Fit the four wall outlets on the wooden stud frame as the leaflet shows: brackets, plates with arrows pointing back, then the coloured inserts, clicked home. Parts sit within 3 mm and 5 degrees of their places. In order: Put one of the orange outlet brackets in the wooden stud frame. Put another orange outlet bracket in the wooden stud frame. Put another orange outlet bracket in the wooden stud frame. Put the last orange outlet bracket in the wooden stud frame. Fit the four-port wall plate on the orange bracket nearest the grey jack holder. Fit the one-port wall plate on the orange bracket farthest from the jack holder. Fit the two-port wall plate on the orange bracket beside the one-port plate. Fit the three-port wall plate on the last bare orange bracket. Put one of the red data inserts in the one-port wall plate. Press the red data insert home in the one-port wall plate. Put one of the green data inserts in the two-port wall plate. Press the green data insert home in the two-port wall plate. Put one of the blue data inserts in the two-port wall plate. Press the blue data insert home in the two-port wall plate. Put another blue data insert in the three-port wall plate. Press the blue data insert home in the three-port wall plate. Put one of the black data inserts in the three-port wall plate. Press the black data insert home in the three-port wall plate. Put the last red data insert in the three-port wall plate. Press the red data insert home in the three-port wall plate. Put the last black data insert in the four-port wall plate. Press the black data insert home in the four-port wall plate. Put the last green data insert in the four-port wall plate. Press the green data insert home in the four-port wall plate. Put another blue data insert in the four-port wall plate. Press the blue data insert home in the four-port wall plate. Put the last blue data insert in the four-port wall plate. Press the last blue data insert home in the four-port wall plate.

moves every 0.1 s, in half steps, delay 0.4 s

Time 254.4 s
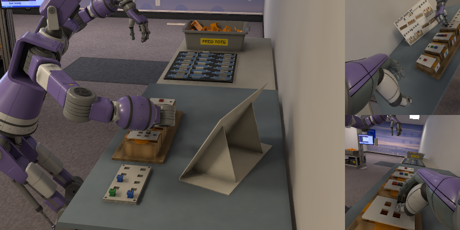C523 R477683655461584537527472592011t514534624i523560625m506560624r490543556e425633592 L459630797500600500419500559048t515485625i524422625m506421625r490460567e378617828

hold
hold
Rt502508498i499495498m500497499
Rt501504499i500498499m500499499
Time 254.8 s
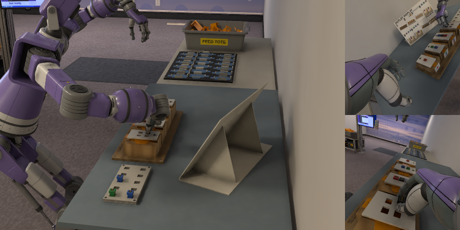C523 R476685657469592524525483595011t514534624i523560625m506560624r490543556e424631590 L459630797500600500419500559048t515485625i524422625m506421625r490460567e378617828

Rt500499500i500501500m500501500
Ri500501500m500501500
Rt500498500i500502500m500502500
Rt500498500i500502500m500502500
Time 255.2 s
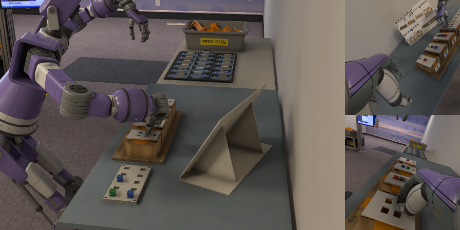C523 R476685657470592524524483596011t514534624i523560625m506560624r490543556e424630590 L459630797500600500419500559048t515485625i524422625m506421625r490460567e378617828

Rt500495500i500504500m500505500
Rt500495500i500505500r500498505
Rt501496500m500504501r500499505
Rr500499505
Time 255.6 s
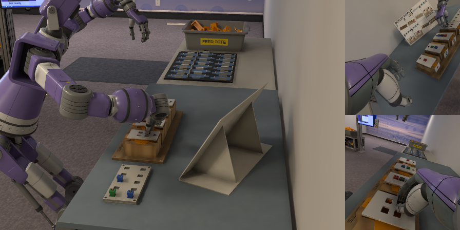C523 R476685656470592524524483596015t514532624i524562625m506562624r490543556e424630590 L459630797500600500419500559048t515485625i524422625m506421625r490460567e378617828

R499500502498500499500t501499500r500499505
R495488503478496473500r500499505
R491474508454492439500
R494470523457494441500
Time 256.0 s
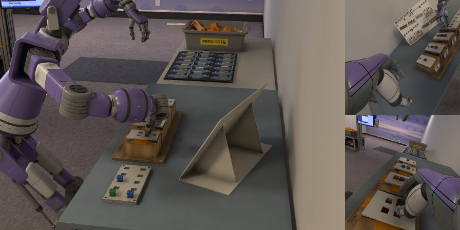C523 R476685656470592524524483596025t514527624i524567625m506567625r490541560e424630590 L459630797500600500419500559048t515485625i524422625m506421625r490460567e378617828

R500484538482498471500
R507504533
R506514515
R500516503
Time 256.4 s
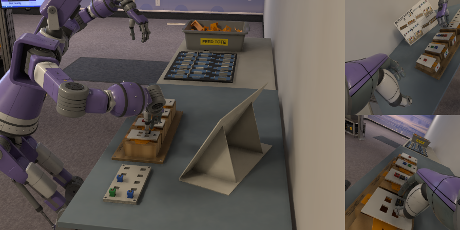C523 R476683656488599508519494598026t515526624i524568625m506568625r490541565e420626587 L459630797500600500419500559048t515485625i524422625m506421625r490460567e378617828

R498514499
R498512499
R500512500
hold
